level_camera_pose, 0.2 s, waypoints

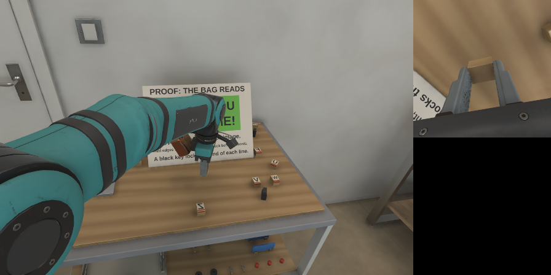R 21 543 618, 0 100 0, -19 0 -98, 29. Camera 631, 3 56 83, 100 -5 0
R505636405500600500481500402029

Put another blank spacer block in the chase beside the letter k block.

R488632409500600500458500409020
